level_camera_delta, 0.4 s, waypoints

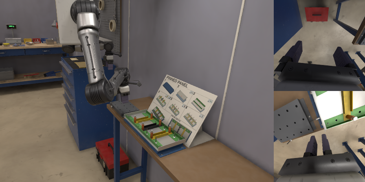R -60 492 1140, 12 99 4, 32 0 -95, 18. L -222 415 1669, 0 100 0, 31 0 -95, 94. Base. Camera 625, 1 35 94, 100 -3 0

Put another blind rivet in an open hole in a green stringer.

R418522622503500493500 L500500500 B500500500
